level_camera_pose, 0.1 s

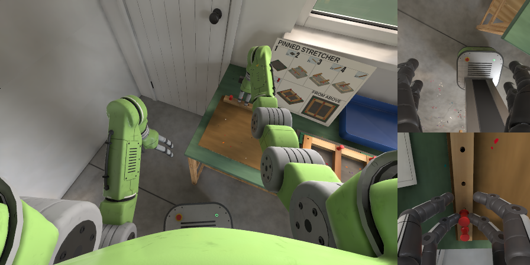R 237 685 573, 0 100 1, -41 1 -91, 27, tips 19 -22 147, 18 22 147, -18 12 147, -18 -12 147. L -180 598 245, 0 100 0, 100 0 5, 126, tips 18 74 147, 18 -74 147, -18 -74 147, -18 74 147. Base. Camera 744, 0 88 48, 100 0 0
R559671393500600501459501409027t500500500i500500500m500500500r500500500 L455650311500600500600500505126t500500500i500500500m500500500r500500500 B500500500

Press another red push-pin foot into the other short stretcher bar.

R562664390500600500459500409027m500489496r500511496
